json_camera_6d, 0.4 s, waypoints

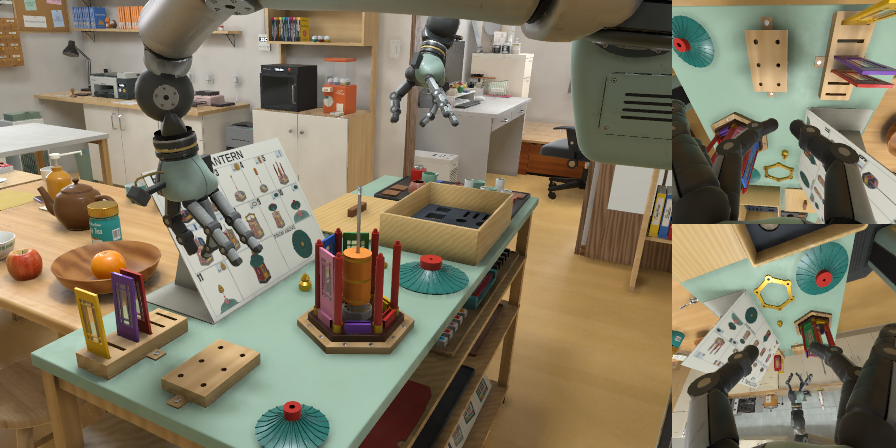R 168 -241 1240, -33 94 -7, 75 22 -62, 59, tips 0 -39 145, 23 102 130, 0 37 146, -23 102 129. L -211 35 836, 9 91 41, -83 -16 53, 13, tips 0 16 145, 23 -102 129, 0 -14 147, -23 -100 131. Base. Camera 1310, 1 -94 -33
{"right": {"position": [0.168, -0.241, 1.240], "rotation": [0.572, 0.260, 0.778, 0.749, 0.219, -0.625], "gripper": 0.059, "thumb": [0.000, -0.039, 0.145], "index": [0.023, 0.102, 0.130], "middle": [0.000, 0.037, 0.146], "ring": [-0.023, 0.102, 0.129]}, "left": {"position": [-0.211, 0.035, 0.836], "rotation": [-0.550, 0.388, -0.740, -0.831, -0.158, 0.534], "gripper": 0.013, "thumb": [0.000, 0.016, 0.145], "index": [0.023, -0.102, 0.129], "middle": [0.000, -0.014, 0.147], "ring": [-0.023, -0.100, 0.131]}, "base": [0.000, 0.000, 0.000]}

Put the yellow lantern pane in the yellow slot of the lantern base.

{"right": {"position": [0.168, -0.241, 1.240], "rotation": [0.573, 0.260, 0.777, 0.749, 0.219, -0.625], "gripper": 0.059, "thumb": [0.000, -0.039, 0.145], "index": [0.023, 0.102, 0.130], "middle": [0.000, 0.037, 0.146], "ring": [-0.023, 0.102, 0.130]}, "left": {"position": [-0.287, 0.043, 0.815], "rotation": [0.204, 0.577, -0.791, -0.976, 0.062, -0.207], "gripper": 0.013, "thumb": [0.000, 0.016, 0.145], "index": [0.023, -0.103, 0.129], "middle": [0.000, -0.015, 0.147], "ring": [-0.023, -0.104, 0.128]}, "base": [0.000, 0.000, -0.001]}
